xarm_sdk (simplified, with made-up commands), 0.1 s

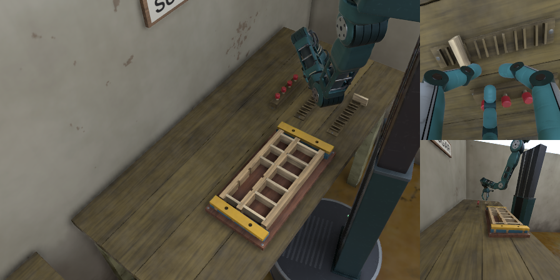R 224 -326 93, 0 1 -100, 86 51 0, 29, tips 0 -23 153, 20 11 153, -20 12 153. Base. Camera 42 968 1260, 30 -57 -77, -92 -39 -7
arm.set_servo_cartesian([224.3, -325.9, 93.4, 179.7, -0.4, 120.5])
arm.set_gripper_position(169)
arm.move_thumb(0.0, -22.8, 152.7)
arm.move_index(19.7, 11.4, 152.7)
arm.move_middle(-20.2, 11.6, 152.9)
base.move(0.0, 0.0, 0.0)

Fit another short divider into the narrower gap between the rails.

arm.set_servo_cartesian([202.4, -352.3, 87.8, 180.2, -0.1, 112.0])
arm.set_gripper_position(168)
arm.move_thumb(0.0, -23.4, 152.8)
arm.move_index(20.0, 11.6, 152.8)
arm.move_middle(-20.4, 11.8, 153.2)
